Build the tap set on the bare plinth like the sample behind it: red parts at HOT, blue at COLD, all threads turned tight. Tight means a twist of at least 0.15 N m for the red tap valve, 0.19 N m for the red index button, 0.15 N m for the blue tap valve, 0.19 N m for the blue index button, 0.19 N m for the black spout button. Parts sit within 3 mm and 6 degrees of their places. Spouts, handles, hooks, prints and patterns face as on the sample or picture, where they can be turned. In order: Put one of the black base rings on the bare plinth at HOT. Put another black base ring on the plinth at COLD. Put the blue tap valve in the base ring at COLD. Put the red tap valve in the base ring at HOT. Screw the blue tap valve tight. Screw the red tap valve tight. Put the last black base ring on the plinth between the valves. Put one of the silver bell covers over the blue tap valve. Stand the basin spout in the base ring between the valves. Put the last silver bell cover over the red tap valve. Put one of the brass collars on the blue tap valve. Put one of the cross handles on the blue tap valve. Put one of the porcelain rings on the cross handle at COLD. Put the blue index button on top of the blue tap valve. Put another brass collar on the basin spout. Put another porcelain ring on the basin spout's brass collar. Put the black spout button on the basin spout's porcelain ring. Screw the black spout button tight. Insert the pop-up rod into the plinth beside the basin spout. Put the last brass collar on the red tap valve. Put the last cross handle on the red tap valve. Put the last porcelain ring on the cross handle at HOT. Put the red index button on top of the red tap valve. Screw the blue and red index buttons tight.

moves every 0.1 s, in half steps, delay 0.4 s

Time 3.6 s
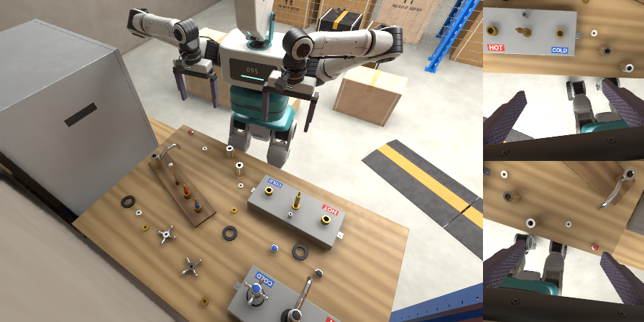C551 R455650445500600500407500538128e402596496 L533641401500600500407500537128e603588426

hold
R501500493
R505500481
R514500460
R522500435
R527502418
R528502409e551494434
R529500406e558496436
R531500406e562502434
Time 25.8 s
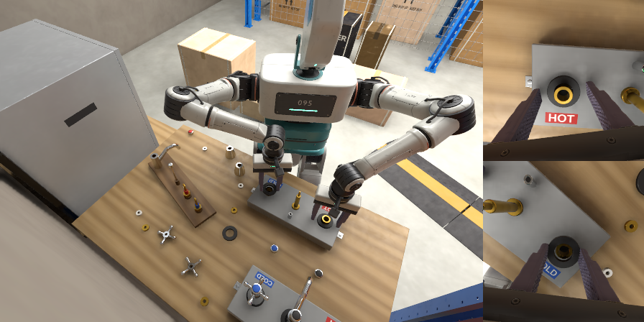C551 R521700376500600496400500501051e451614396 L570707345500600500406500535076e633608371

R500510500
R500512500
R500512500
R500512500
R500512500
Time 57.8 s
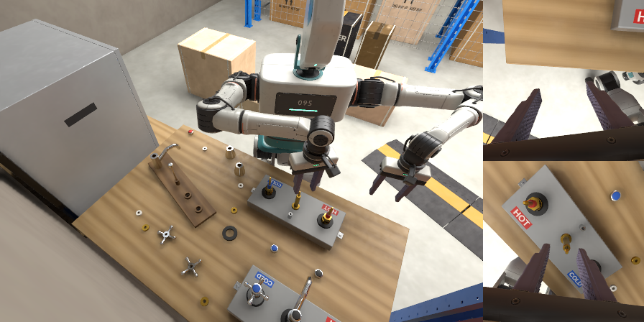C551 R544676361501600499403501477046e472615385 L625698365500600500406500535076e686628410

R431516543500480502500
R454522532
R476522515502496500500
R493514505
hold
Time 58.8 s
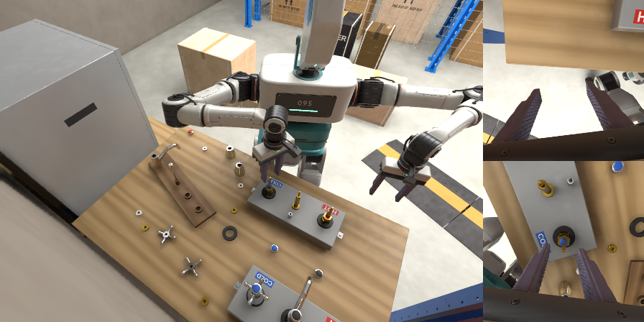C551 R521681376500600500414500449046e449620396 L625698365500600500406500535076e686628410

R500546500 L451478482500488500500
R500566500 L432468474500480500500
R500570500 L424464473500472500500
R500560500e499524496 L422464472500466500500
R500542500 L422464472500464502500
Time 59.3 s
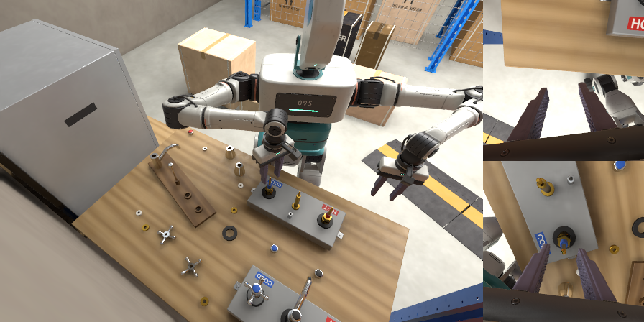C551 R521684376500600500414500449046e449622395 L621696363500600500405500533046e684626407

R500524500500500500472 L422464472500466502500e436454454
R500510500 L424464473500466500500
R500504500 L422466472498464500500
L420470472498464502500
L420474472500466502500
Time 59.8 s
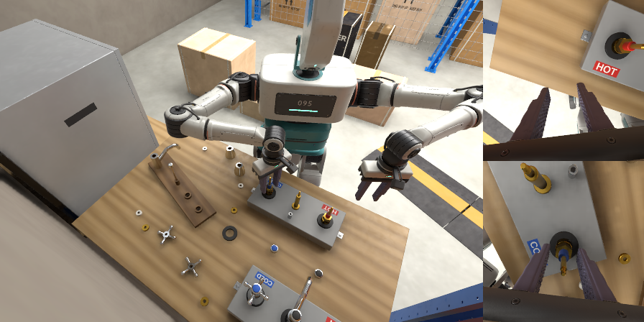C551 R521700376500600500414500449046e448629394 L598685355500600500400500501046e665611388

L422484472500474502500e424478469
L428498473498484500500
R500500500500500500490 L451512482498492500500
L477520491
L494516497
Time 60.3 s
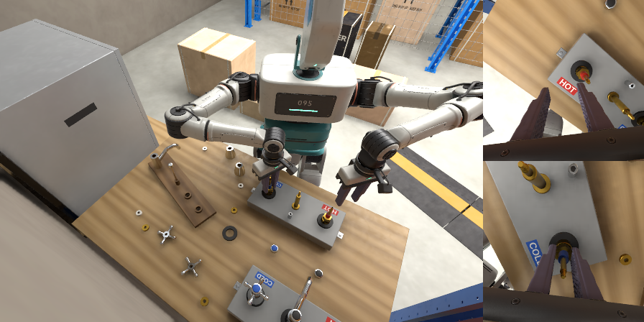C551 R521700376500600500414500449025e448630394 L579678348501600500404501472046e649604379

hold
hold
hold
hold
hold
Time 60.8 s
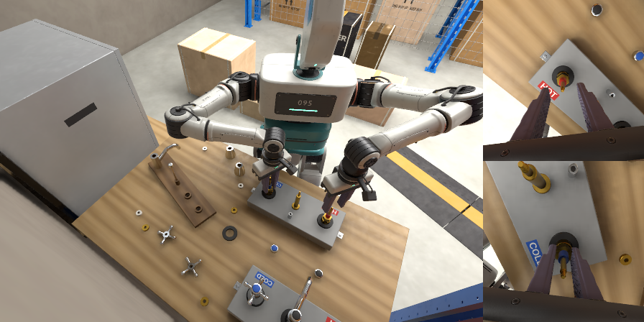C551 R521700376500600500414500449025e448629394 L570681345501600500406500467046e638603374

R500500500500534500500 L502510500
R500500500500570500500 L502522502
R500500500500592500500 L502544502
R500500500500604500500 L502560500
R500500500500610500500e500488502 L502564500
R500500500500612500500 L500556500e495518491
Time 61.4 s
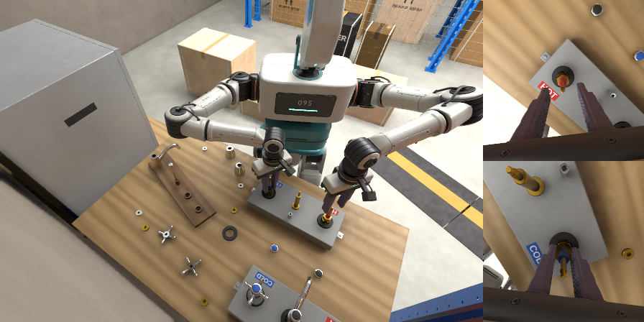C551 R521700376500600500406500465025e448629394 L570682345500600500406500467046e638604374

R500500500500612500500 L498538500
R498500500502610500500 L498522500500500500472
R498500500502610500500e502488502 L500510500
R498500500500612500500
R498500500500612500500
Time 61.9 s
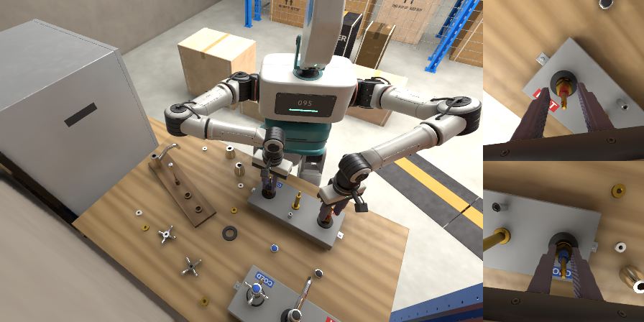C551 R521701376500600500419500559025e448627394 L570697345500600500406500467046e638609371

R498500500502610500500
R498500502502610500500e504488501
R498500502502612500500
R498500502502612500500 L500500500500500500490
R498500502502610500500
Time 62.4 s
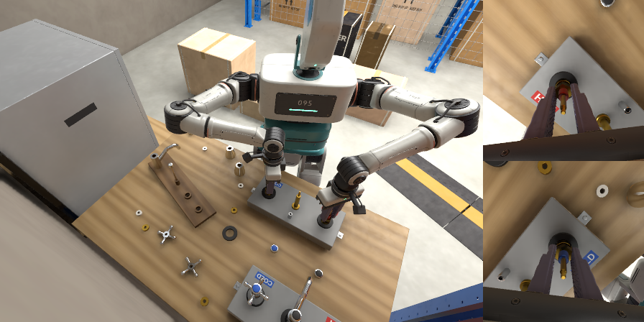C551 R521701376500600500510500599025e449625394 L570699345500600500406500467025e637610371

R498500502502610500500e506486501
R498500502502612500500
R500500502502612500500
R500500502502610500500e504486501
R500500502502610500500
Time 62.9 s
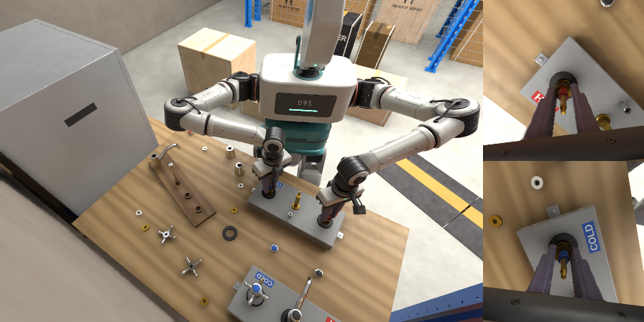C551 R521701376500600499591500542025e449622395 L570699345500600500406500467025e637610371

R500500502502610500500
R500500502502610498500e502484504
R500500502502610498500
R500500502502598500500
R500500502502580500513
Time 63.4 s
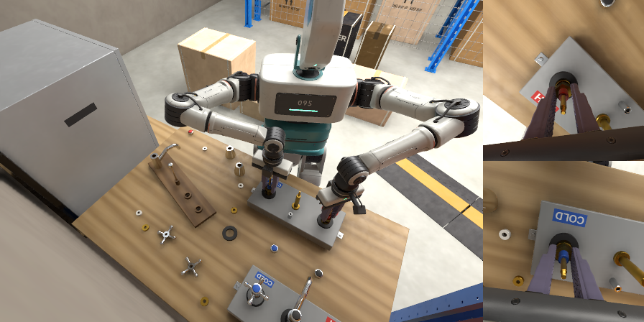C551 R521701376500600499582500442025e450618395 L570699345500600500406500467025e637610371

R500500502502548500500
R500500502502518500500
hold
hold
R500500498
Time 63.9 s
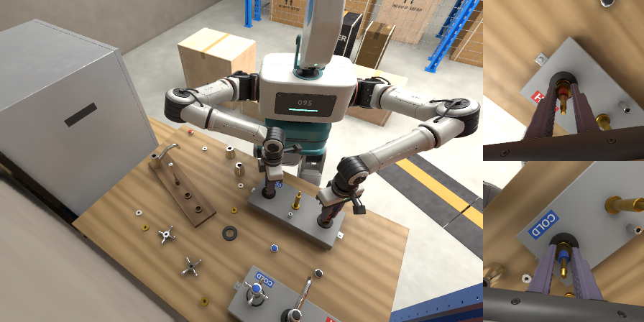C551 R521701376500600499506500400025e451615396 L570699345500600500406500467025e637610371

hold
hold
hold
R500500500498464500500 L500500500500530500500
R500500500498426500500 L500500500500564500500
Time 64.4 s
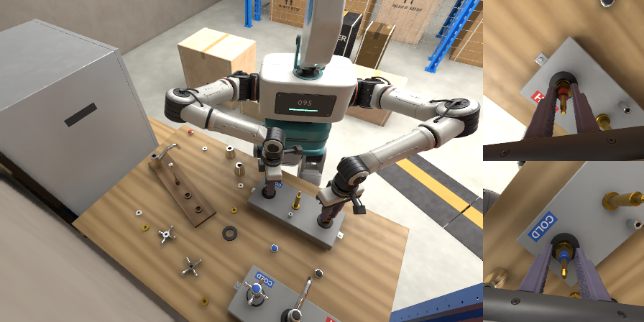C551 R521701376500600500505500400038e451615396 L570699345500600500406500467025e637610371

R500500500500406500500e494508501 L500500500500588500500
R500500500500396500500 L500500500500604500500e508516497
R500500500500390500500 L500500500500610500500
R500500500500388500500 L500500500500608500500
R500500500500390500500 L500500500500594500500e504512498
R500500500500390500500 L500500500500576500513
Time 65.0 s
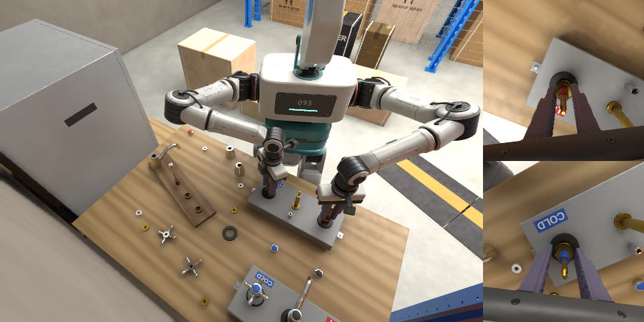C551 R521701376500600500557500418038e450617395 L570699345500600500402500517025e639614370

R500500500500388500500e498510498 L500500500500544500500
R500500500500388498500 L500500500500516500500
R500500500500390498500
R500500500500390500500
R500500500500390500500e502506498
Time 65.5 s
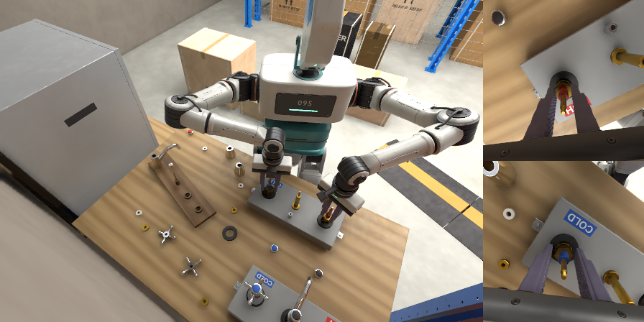C551 R521701376500600500600500497038e450621395 L570699345500600500445500583025e640617369

R502500500500390500500
R500500500498388500500
R500500500500388500500
R500500500500390500500e500508498
R500500500500390498500
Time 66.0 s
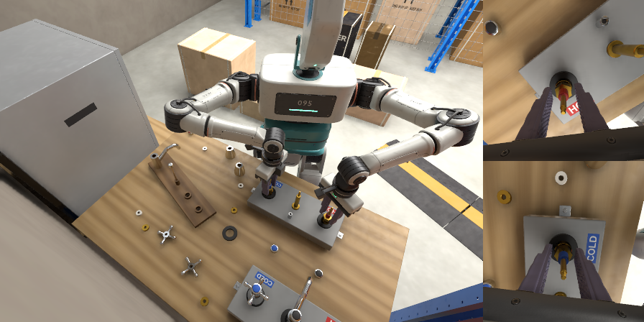C551 R521701376500600501544500590038e449624394 L570699345500600500451500587038e640617369

R500502500500390500500
R500502500500390500500e502506498
R500500500500388500500
R500498500500388500500
R500500500500390500500
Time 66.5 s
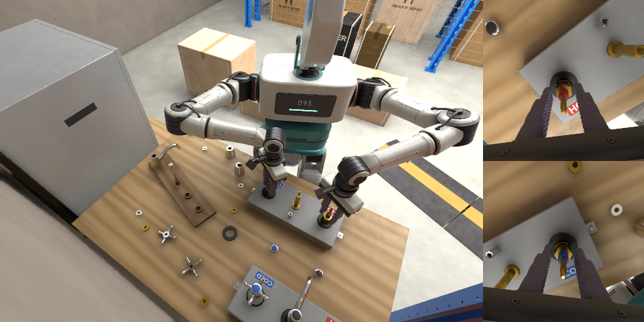C551 R521701376500600500453500588038e449626394 L570699345500600500451500587038e640617369

R500500500500392500500e498502500
R500500500500400500500
R500500500498416500480
R500500500500450500500
R498500500500482500500
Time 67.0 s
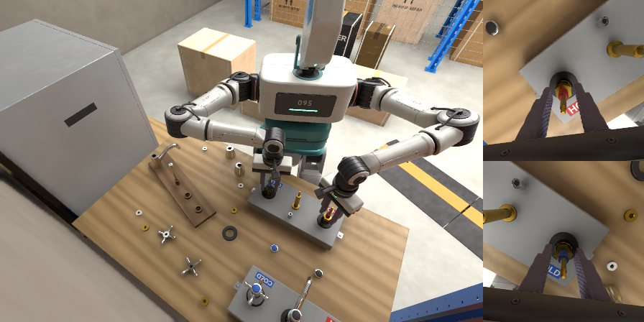C551 R521701376500600500400500494038e448629394 L570699345500600500451500587038e640617369

R500500500500496500500
hold
hold
hold
hold
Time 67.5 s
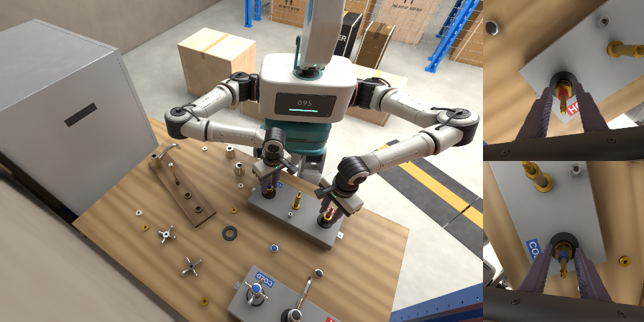C551 R521701376500600500416500446030e448630394 L570699345500600500451500587038e640617369

R500500500500536500490 L500500500500464500500
R500500500500574500500 L500500500500426500500e496488502
R500500500500596500500 L500500500500404500500
R500500500500606500500e502488500 L500500500500394500500e493482505
R500500500500610500500 L500500500500390500500
R500500500500610500500 L500500500500390500500e493480505
R498500500502610500500 L500500500500390502500
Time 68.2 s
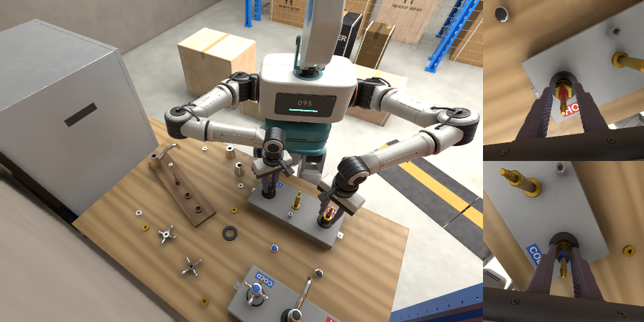C551 R521701376500600500405500470025e448630394 L570699345500600499429500571038e640616369

R498500500502610500500 L500500500500390500500
R498500500500612500500e502488502 L500500500502390500500e493478507
R498500500500612500500 L500500500500390500500
R498500500502612500500 L500498500500388500500
R498500500502610500500 L498500500500388500500e489478507
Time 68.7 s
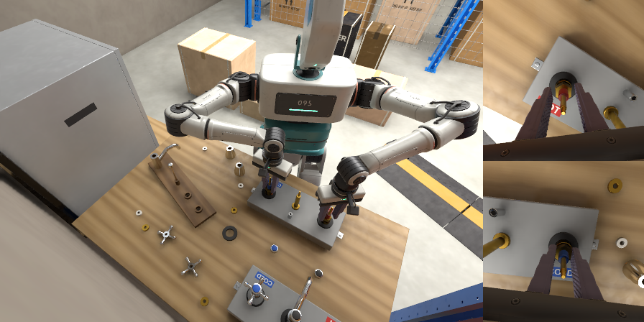C551 R521701376500600500431500573025e449627394 L570699345500600499406500467038e637610371

R498500500502610500500 L498500500500390500500
R498500502502612500500e504486501 L500500500500390500500
R498500502502612500500 L500500500500390500500
R498500502502610500500 L500500500500390500500e495490505
R498500502502610500500 L500500500500390500500e498496502
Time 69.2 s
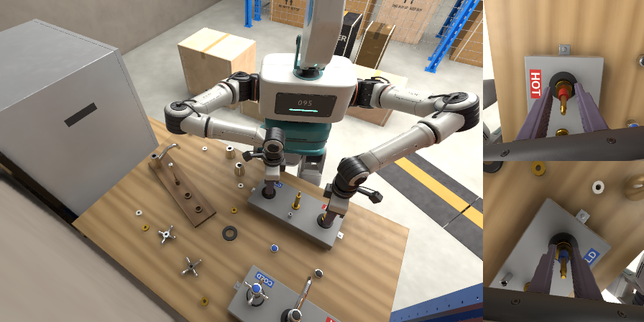C551 R522701376500600500528500596025e449625394 L570699345500600500481500402038e634604373

R498500502502612500500 L500500500500388500500e502500500
R498500502502612500500 L500498500498388500500e500496502
R500500502502610500500 L500500500500390498500e500500500
R501500504502610500500 L500500500500390500500
R500500502502610500500e502484504 L500500500500390500500e500500500
